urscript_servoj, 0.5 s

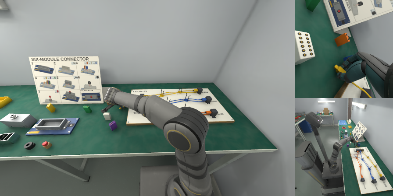R joints -24 17 26 91 -45 51 43, 462 301 16, 10 -23 -97, 93 36 1, 10, tips 13 29 104, 17 52 105, 3 51 105. Torso joints 275. Base. Camera 23 157 475, 75 -2 -66, -3 -100 0
servoj([-0.4139, 0.3048, 0.4528, 1.5863, -0.7924, 0.8857, 0.7580])
rq_move(222)
set_thumb([0.013, 0.029, 0.104])
set_index([0.017, 0.052, 0.105])
set_middle([0.003, 0.051, 0.105])
set_torso([0.275])
set_base([0.000, 0.000, 0.0000])

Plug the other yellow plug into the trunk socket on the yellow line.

servoj([-0.2870, 0.1452, 0.4432, 1.6860, -0.5690, 0.7385, 0.8132])
rq_move(255)
set_thumb([0.015, 0.048, 0.097])
set_index([0.017, 0.040, 0.101])
set_middle([0.003, 0.044, 0.101])
